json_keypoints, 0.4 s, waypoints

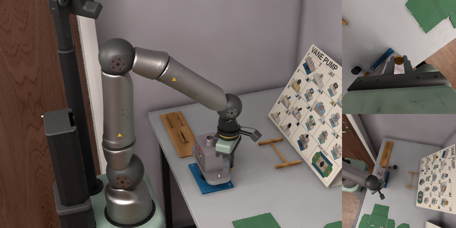R 359 -43 976, 1 0 -100, -63 -77 0, 23. Base. Camera -107 -1229 1993, 20 82 -54, 96 -27 -5
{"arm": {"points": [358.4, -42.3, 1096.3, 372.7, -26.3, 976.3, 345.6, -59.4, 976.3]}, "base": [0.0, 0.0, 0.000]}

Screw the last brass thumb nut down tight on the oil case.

{"arm": {"points": [333.8, -25.2, 1083.4, 339.7, -16.9, 963.4, 329.7, -34.5, 963.4]}, "base": [0.1, 0.1, 0.000]}
